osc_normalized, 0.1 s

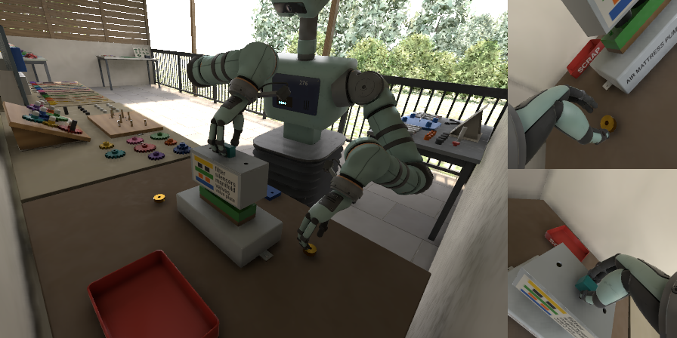R 579 79 986, 0 0 -100, 99 -16 0, 13, tips 13 26 104, 20 52 105, 6 52 105. L 534 291 827, 0 -5 -100, -97 25 -1, 40, tips 12 -13 104, 20 -66 105, 6 -66 105. Base. Camera 953 400 1185, -75 -49 -44, -58 81 7

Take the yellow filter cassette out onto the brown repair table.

[0.000, -0.002, 0.108, 0.000, 0.000, 0.000, 1.00, 0.000, 0.000, 0.000, 0.000, 0.000, 0.000, 0.000, 0.000, 0.000, -0.002, -0.002, 0.020, 0.000, 0.000, 0.000, -0.01, 0.000, 0.000, 0.000, 0.000, 0.000, 0.000, 0.000, 0.000, 0.000, 0.000, 0.000, 0.000]
